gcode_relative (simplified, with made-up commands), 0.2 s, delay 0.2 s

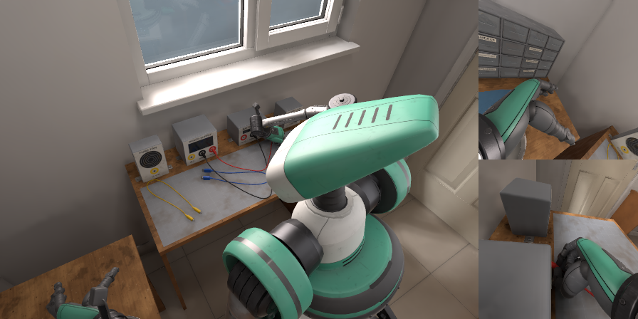R 571 -381 756, 34 -22 -91, -54 -84 1, 0, tips 18 37 106, 20 53 107, 6 43 71, -10 40 63, -21 39 57. L 346 484 1005, 80 -38 -46, -41 -91 5, 96, tips 15 12 123, 21 -106 124, 4 -106 125, -13 -107 122, -28 -104 102. Base. Camera -48 397 1648, 51 -47 -73, -67 -75 2

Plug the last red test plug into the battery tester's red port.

T1 G91 G1 X-7.2 Y4.3 Z13.5 A0.4 B-0.2 C0.5 S0.0
T1 M100 (thumb) -0.3 -3.7 2.9
T1 M100 (index) -0.9 2.9 2.0
T1 M100 (middle) 0.0 0.1 -2.8
T1 M100 (ring) 0.1 0.0 -2.6
T1 M100 (little) 0.0 0.5 -1.1
